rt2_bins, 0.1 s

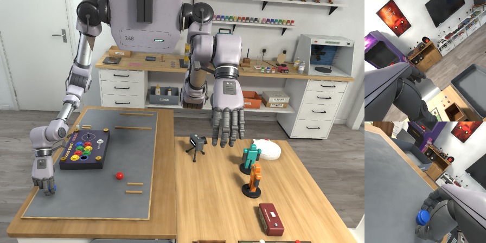R 374 -354 909, 0 0 -100, 95 30 0, 36, tips 15 21 124, 23 72 126, 5 73 125, -11 40 66, -27 37 60. L 589 256 1362, 0 0 -100, -100 0 0, 96, tips 15 12 123, 26 -105 124, 5 -106 125, -16 -106 122, -40 -102 103. Base. Camera 1205 138 1723, -87 3 -48, 0 100 7

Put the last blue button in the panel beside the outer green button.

0 128 128 128 128 128 128 185 128 130 128 128 125 128 128 126 128 128 128 128 128 128 128 128 128 128 128 128 128 0 128 128 128 128 128 128 128 128 128 128 128 128 128 128 128 128 128 128
